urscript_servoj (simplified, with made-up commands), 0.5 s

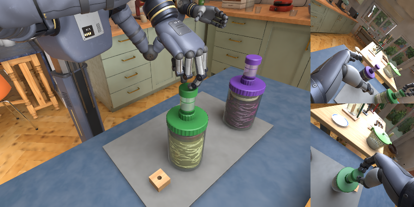R joints 107 42 -98 98 67 -83 81, 615 -206 291, 1 3 -100, 92 -39 0, 14, tips 15 32 124, 23 61 125, 6 61 125, -10 41 66, -21 39 59. L joints 19 20 23 120 64 -74 59, 544 261 330, 37 -91 -19, -93 -38 2, 96, tips 15 12 123, 21 -106 124, 4 -106 125, -13 -107 122, -28 -104 102. Torso joints 699. Base. Camera 737 -572 498, -42 70 -58, 88 47 -6
right: servoj([1.8616, 0.7252, -1.7047, 1.7110, 1.1616, -1.4544, 1.4136])
right: rq_move(219)
right: set_thumb([0.015, 0.032, 0.124])
right: set_index([0.023, 0.061, 0.125])
right: set_middle([0.006, 0.061, 0.125])
right: set_ring([-0.010, 0.041, 0.066])
right: set_little([-0.021, 0.039, 0.059])
left: servoj([0.3240, 0.3557, 0.4025, 2.0981, 1.1142, -1.2919, 1.0272])
left: rq_move(0)
left: set_thumb([0.015, 0.012, 0.123])
left: set_index([0.021, -0.106, 0.124])
left: set_middle([0.004, -0.106, 0.125])
left: set_ring([-0.013, -0.107, 0.122])
left: set_little([-0.028, -0.104, 0.102])
set_torso([0.699])
set_base([0.000, 0.000, 0.0000])

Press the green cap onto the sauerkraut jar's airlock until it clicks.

right: servoj([1.8340, 0.7253, -1.7129, 1.7124, 1.1381, -1.4355, 1.4265])
right: rq_move(211)
right: set_thumb([0.014, 0.031, 0.125])
right: set_index([0.023, 0.062, 0.126])
right: set_middle([0.007, 0.062, 0.126])
right: set_ring([-0.010, 0.040, 0.066])
left: servoj([0.3274, 0.3551, 0.3980, 2.0920, 1.1108, -1.2903, 1.0259])
